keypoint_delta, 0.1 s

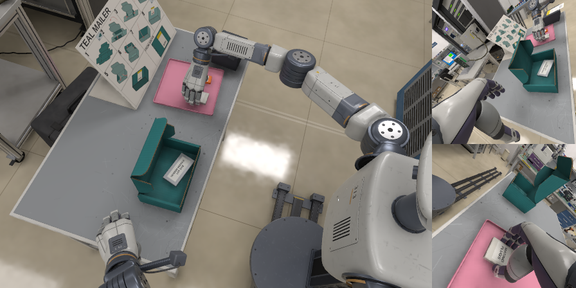R 6 975 685, -1 100 0, -30 0 -96, 45, tips 15 15 125, 21 75 126, 4 76 125, -13 76 122, -28 72 109. L -146 769 125, -5 99 10, 40 11 -91, 86, tips 15 4 124, 21 -98 125, 4 -97 125, -12 -98 121, -28 -98 106. Base. Camera 994, 6 89 44, 100 -7 0

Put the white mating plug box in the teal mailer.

R500489501496500486505500514t500512499i500492499m500497499r500499500l500500500 L500500500498499504502500496t500500500i500500500m500500500r500499500l500501500
